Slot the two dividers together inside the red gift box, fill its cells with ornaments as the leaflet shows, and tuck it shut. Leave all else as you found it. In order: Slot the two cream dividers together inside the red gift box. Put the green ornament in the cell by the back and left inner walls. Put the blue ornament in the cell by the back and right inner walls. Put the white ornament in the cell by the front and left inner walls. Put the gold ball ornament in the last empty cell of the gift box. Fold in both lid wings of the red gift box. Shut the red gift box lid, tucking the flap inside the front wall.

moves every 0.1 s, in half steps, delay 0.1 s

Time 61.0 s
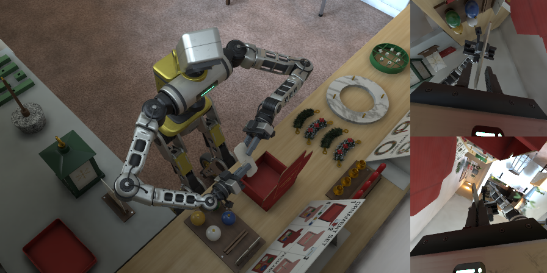C557 R544815421572500570446564555003e435797391 L540806428448526419554436445030e608805531

L500500500
R500500500
R500500500500500500528
hold
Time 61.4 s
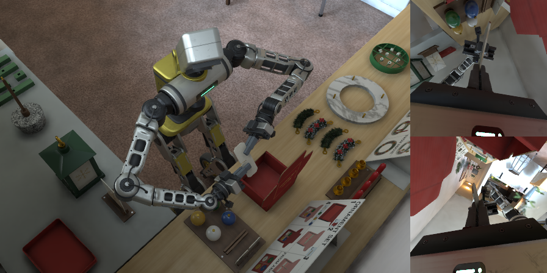C557 R544815422572500570446564555003e435797391 L540806428448526419554436445002e608805531

hold
hold
R496500496 L504500504500500498500
R476502474498502502500 L522502520501502494500
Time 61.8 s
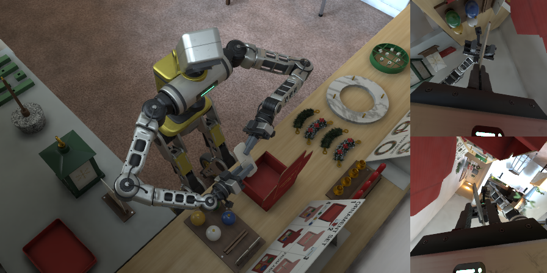C557 R544815421572500570446564555031e435797391 L540806428448526419554436445002e608805531

R458504452497504508504 L539506537505506488500
R461508439490508525500 L542514539508510475500
R475516438483514540500 L537520533511516465500
R487518439480518548500e486452501 L532520527515518461500
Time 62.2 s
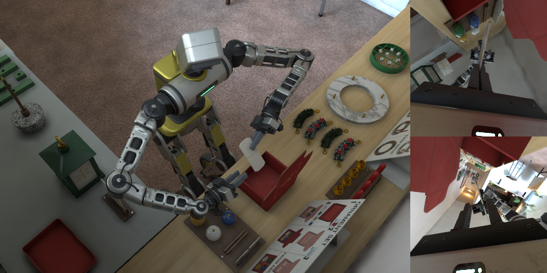C557 R537816411574513566441560554035e429794393 L547808435448537423541432440002e610799539

R491518445478518550500e498452500 L530520525515518461500
R493516446478518548500e506456499 L528522526514518459500
R493518446478518548500 L530522523514518459500
R491518445478520550500 L530522523514518459500
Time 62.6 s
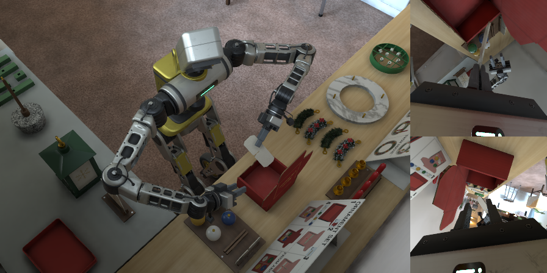C557 R536820401572545553430548554035e428785393 L553812440452557433516431430002e610793541

R489516445480520550500 L530520523512520459500
R489518443480518548500 L532520523514518459500
R491518441478518550500 L534518523515518461500
R490520435478518550500e562450495 L534518523515518461500
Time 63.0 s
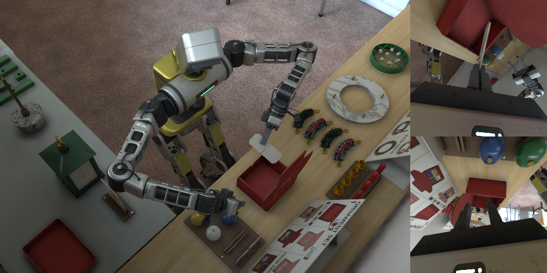C557 R533824387553578532424528558035e434776392 L560817446466578448481440422002e611788538

R492522430478518548500 L532518523512518459500e499472488
R497526420478518548500 L532518523512518459500
R502534411480518548500 L534516523514516459500
R512542405483516540500 L532516521515516463500
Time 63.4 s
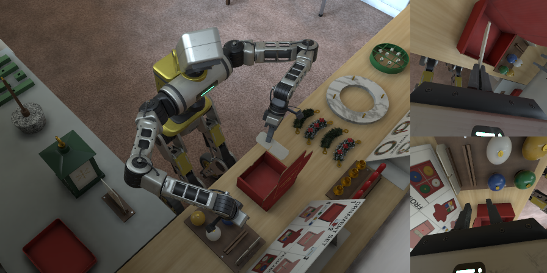C557 R532829370524596512425510565035e450767391 L567821451485591460455458421002e610782536

R520548402487512531500 L530512519511516465500
R521566414488508523500 L530512519511516465500
R520590434491506517500 L534514521513516461500
R512596459495502510500 L532512519513516463500
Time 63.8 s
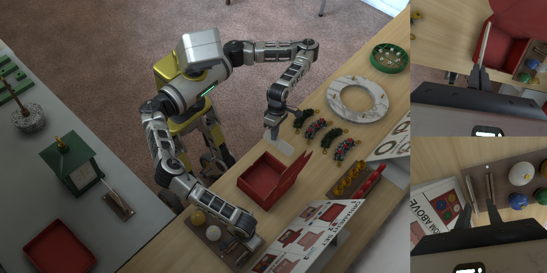C557 R536841351503600501430501571035e474772392 L574824456506595470437480425002e610779533

R507586483 L528510518511514467500
R502556498 L519506512508510477500
R500526500
R500506500
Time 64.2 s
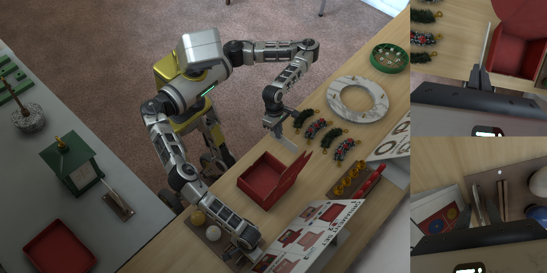C557 R537855347500600500430500572035e485784394 L579825459524594475428500430002e609777530

L500500502500500500500
hold
R500500500500500500466 L500500500
hold
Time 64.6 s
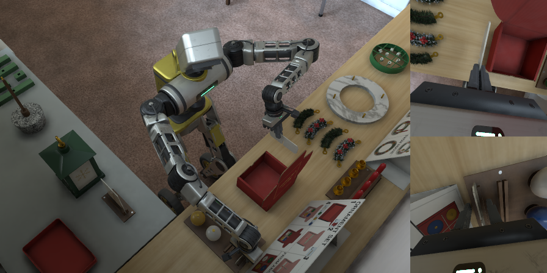C557 R537856347500600500430500572035e484784394 L579825459524594475428500430002e609776530

hold
hold
hold
R500482500
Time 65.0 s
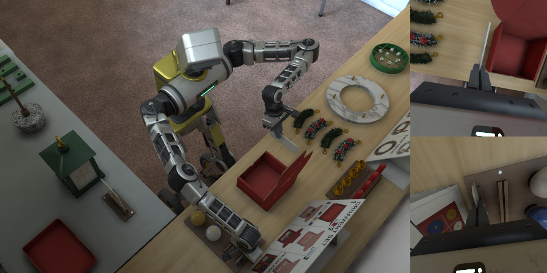C557 R537856347500600500430500572003e484784394 L579825459524594475428500430002e609776530

R500452500
R495424510
R485406529e451426494
R470420553e427426492
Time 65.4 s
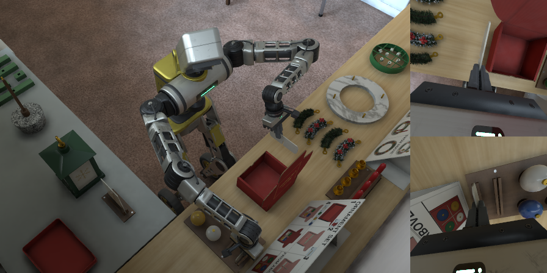C557 R537844349500600500430500571003e482779393 L579825459524594475428500430002e609776530

R460454574e411450492
R458480590e411470494
R467486603e426474500
R484488612e450472506
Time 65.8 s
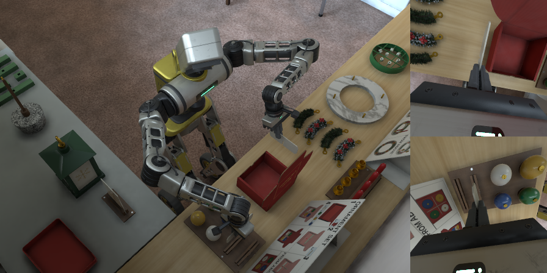C557 R528834365500600499430501571003e464767391 L579825459524594475428500430002e609776530

R512492613
R544496609
R569498598
R582500589
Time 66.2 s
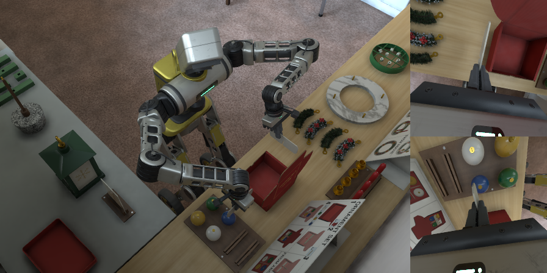C557 R531833386500600499430500572003e461761393 L579825459524594475428500430002e609776530

R586500587e588488522
R586500587e589488530
R588498585e589496534
R581504577e584502537
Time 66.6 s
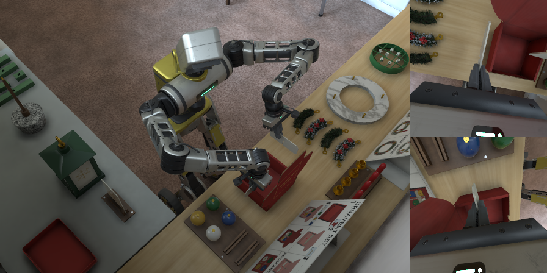C557 R548833406499600500430500572003e479759398 L579825459524594475428500430002e609776530

R559520559
R537530537
R517520515
R504506504
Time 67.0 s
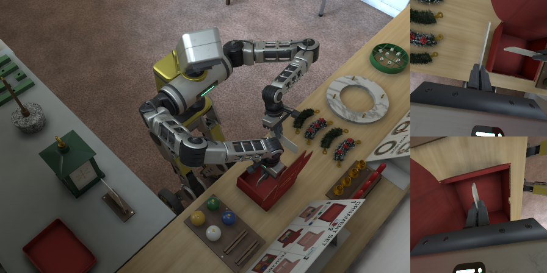C557 R562837419499600500430500572003e494761404 L579825459524594475428500430002e609776530

R500500500
hold
R500508500
R500530498
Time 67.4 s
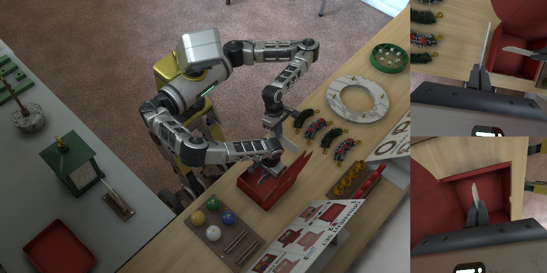C557 R562837419500600500430500572003e495761405 L579825459524594475428500430002e609776530

R498556498
R500576498
R500578498
R500564498
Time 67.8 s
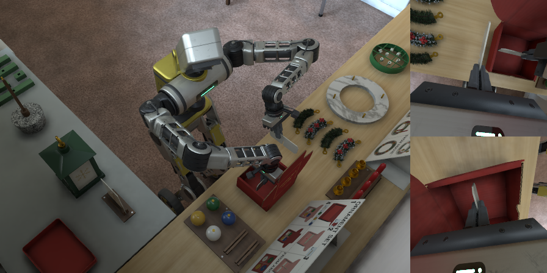C557 R562850419499600500430500571003e497767404 L579825459524594475428500430002e609776530

R500540500
R500518500
R500504500500500500510
R500502500500500500507
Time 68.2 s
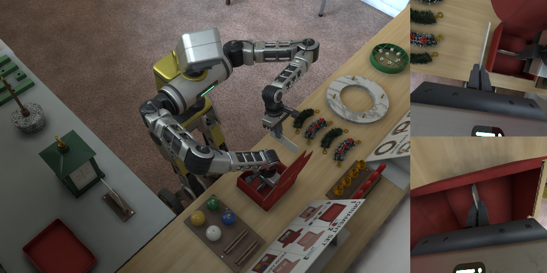C557 R562857419500600500430500572003e498772403 L579825459524594475428500430002e609776530

hold
hold
R500498500504500496500
R500496500511500489500
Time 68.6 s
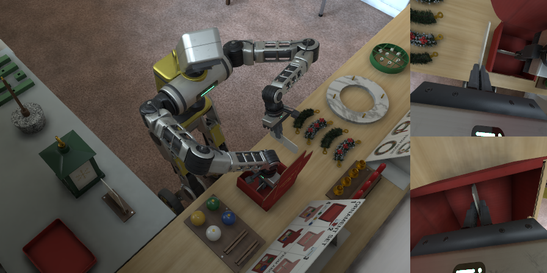C557 R562857419500600500430500572009e498772403 L579825459524594475428500430002e609776530

R498496498518500480500 L495502492
R498494498526500472500 L481506468
R500492500531500465500e426524458 L467512439e484496427
R500492500535500465500 L454516412e471494400
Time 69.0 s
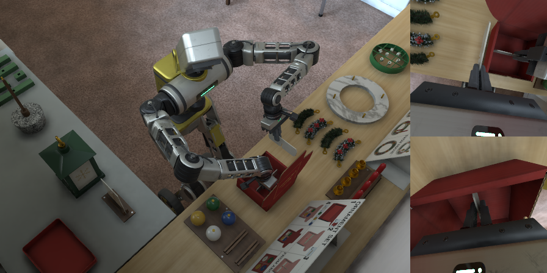C557 R562856419513598513430500572009e490774397 L578826456524594475428500430002e609776527

R500488500535500465500 L447520400
R498488498533500465500 L447528404
R498488498531500467500 L453538420
R498490498528500471500 L463546445
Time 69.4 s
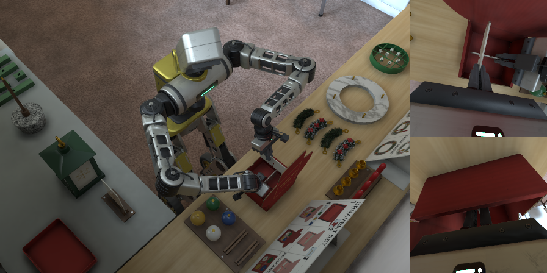C557 R562854419540583539430500572009e474784390 L566832434524594476429500430002e601777504

R498490498520500478500 L475544466
R500494498511500489500 L489528485
hold
hold
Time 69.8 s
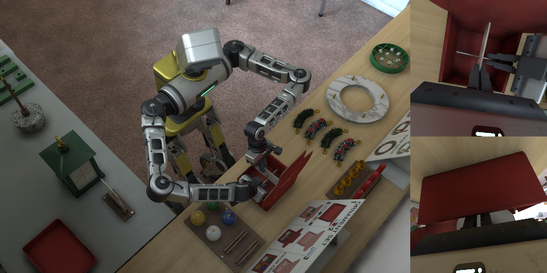C557 R561852418550572548430500572009e465792389 L562839428524594476428500430002e596781495

hold
L504508500
L506516499502500500500
L504522500
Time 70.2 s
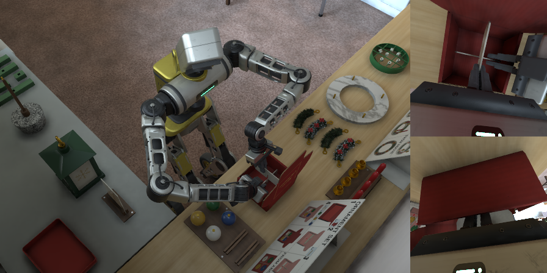C557 R561852418550572549430500572009e465792389 L562840428524594476428500430002e596782496

L500524500
L500532500
L500538500
L500542500
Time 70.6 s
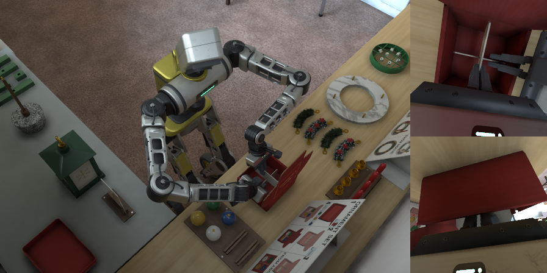C557 R561852418550572549430500572009e465792389 L563845428524594476428501430002e596784495

L500540500
L500534500
L500526500
L500514500
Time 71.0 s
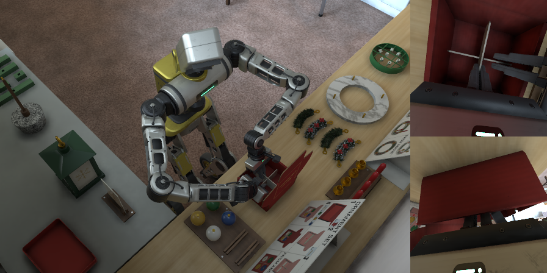C557 R562852418550572549430500572009e465792389 L563854428524594476428501430002e596789495

hold
hold
R500500500500500500505 L500502500500500500512
hold
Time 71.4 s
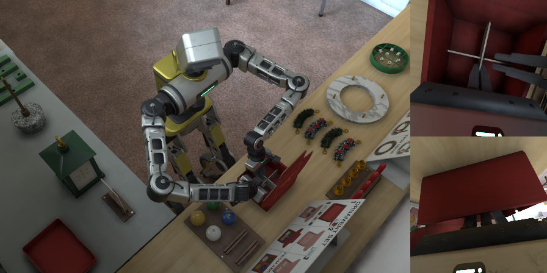C557 R562852418550572549430500572009e465792389 L563855428524594476428500430002e596790495

hold
hold
R498484498 L500482500
R494458495 L500454500
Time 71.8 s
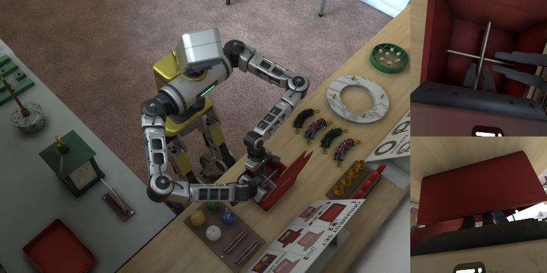C557 R561852418550572549430500572014e465792389 L563855428524594476428501430014e596790495

R481434488494494501500 L502428504500498502500
R462422479486484501500 L509416507501492506500
R450430476478472502500 L519420516501480514500
R442448477470464503500e476454502 L531434527500468524500
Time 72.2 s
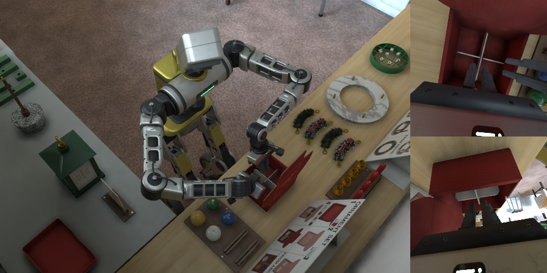C557 R556838415546575547425505566014e460786388 L564840429522595477431498427014e597783497

R440468479466460505518 L541450535501460530500
R440482481466458505500 L543462536501458532500
R440494481466458505500 L543468536503456532500
R440500483466458505500 L541470537503456532500
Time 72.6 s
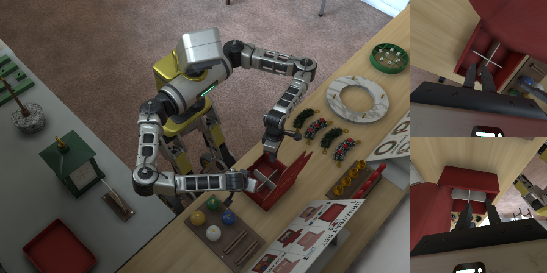C557 R543831410531587539409516538032e455778388 L572829436507598481457486411014e603781508

R443502487466458505500 L543470534501458530500
R445504487466460505500 L547470532501458530500
R447504487466460505500 L549470530501456532516
R446504485466458505500 L553470530501456532500
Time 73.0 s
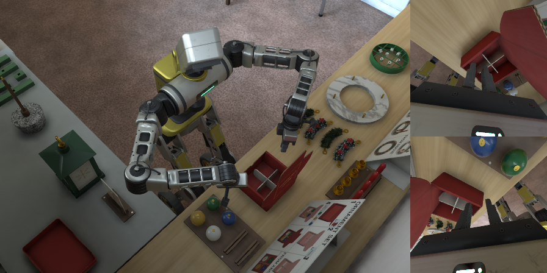C557 R531832407519595523402519505032e449775389 L582823444490598481492480402014e608782521

R446502485466458505500 L559470527501458530500
R446502485466460505500e469486509 L564470523503458530500
R447506487466460505500 L572470518503458532500
R449510486466460505500 L580470515501458532500
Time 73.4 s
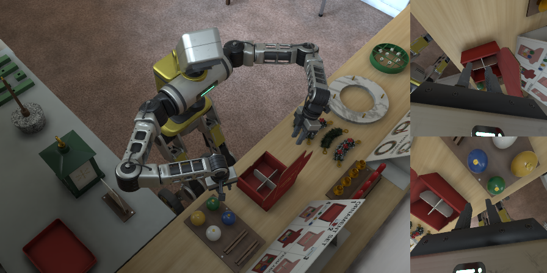C557 R519832404513599503405513470032e442773390 L595816449474593476528483406030e610783532

R453526486468464505500 L583474507501458530500
R459550488474470504500 L582478493501458530500
R473566492482478504500 L568484478500460528500
R488564497 L553492467500466524500
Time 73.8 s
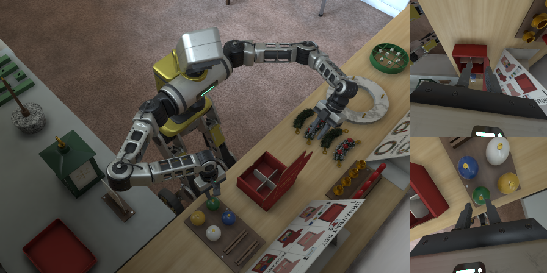C557 R510840401512598484416502446032e434776392 L612810450462586465559494420030e610784535

R498544500 L534496473501478516500
R500520500 L513500485
L502500496500498500500
hold
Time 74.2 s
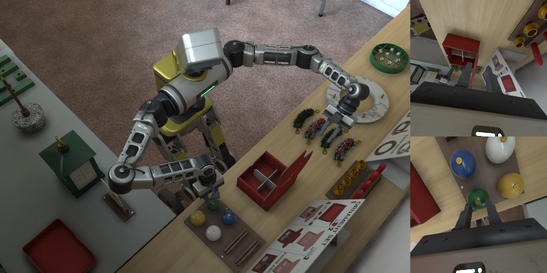C557 R509848400512598483417500444032e435779391 L618810445458582461569501428030e610784529

hold
R504500498
R504500496500500500475
R504502498
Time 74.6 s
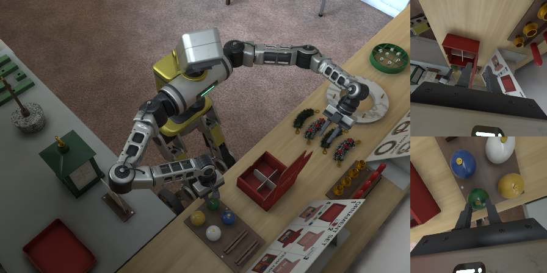C557 R509848400512598483417500444032e435779391 L618810445459582460570500428030e610784529

hold
hold
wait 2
R500496500
R500472500
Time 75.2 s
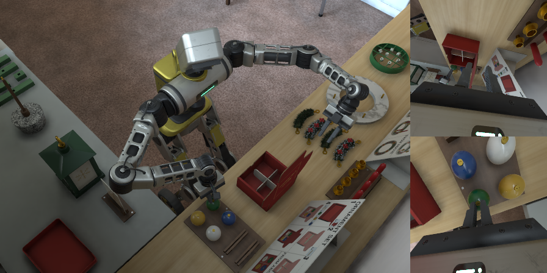C557 R510848400512598483417500444010e435779391 L618810445459582460570500428030e610784529

R504440502
R519414506e512458503
R537406513
R568428522
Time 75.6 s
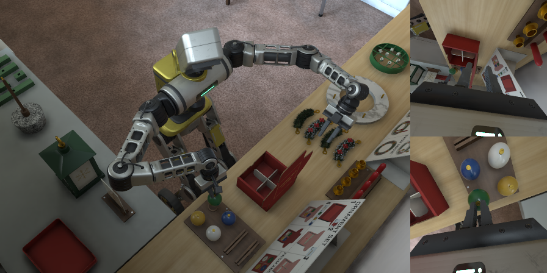C557 R512834401512598483417500444010e435775392 L618810445459582460570500428030e610784529

R597460530
R611484534
R614496536
R614500538e618484516
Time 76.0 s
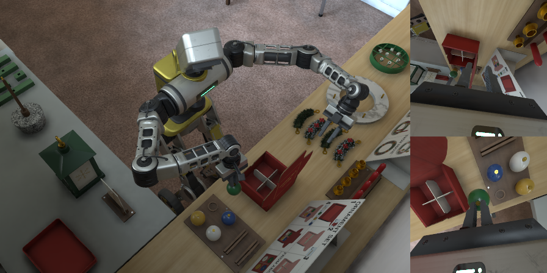C557 R533826408511598483417499444010e456766391 L618810445459582460570500428030e610784530

R614500536e617488526
R614502536e611496534
R616502536 Le500492502
R616500536
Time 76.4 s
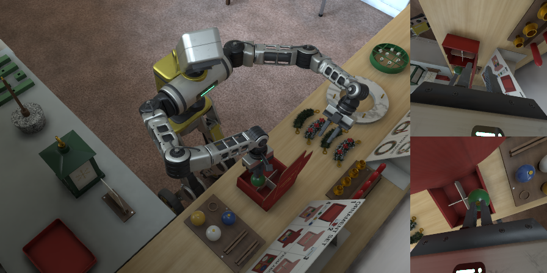C557 R557826416511598483417499444010e482764397 L618810445459582460570500428030e610784530

R609502535
R587516527 L500500500
R562526517
R531520505
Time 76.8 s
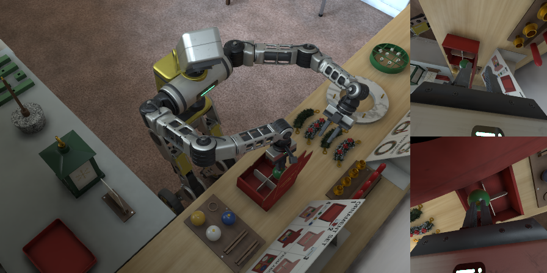C557 R578828424511598483417499444010e502766408 L618810446459582460570500428030e610783530

R510508501
hold
hold
R500526498
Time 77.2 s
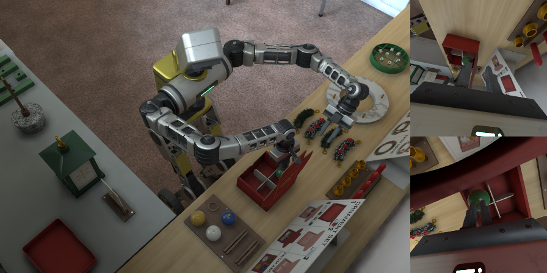C557 R580829424512598483417500444010e506768410 L618810445459582460570500428030e610783530

R498554498
R498576500
R500580500
R500566502
